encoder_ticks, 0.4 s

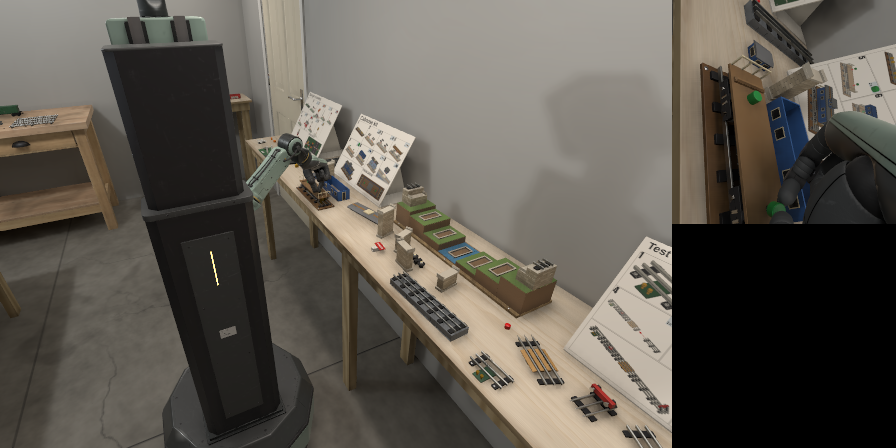R joints 73 6 122 3 -86 -34, 234 -485 57, -23 -26 -94, 71 -70 2, 2, tips 22 37 130, 25 63 130, 8 54 76, -14 52 67. Torso joints 634. Base. Camera -1053 45 692, 79 -36 -50, -42 -91 -1
2879,2111,3441,2080,1073,1658,2,22,37,130,25,63,130,8,54,76,-14,52,67,634,0,0,2048

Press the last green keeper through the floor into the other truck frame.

2878,2107,3433,2078,1080,1658,0,25,43,126,25,60,129,8,54,79,-14,51,69,633,0,0,2048
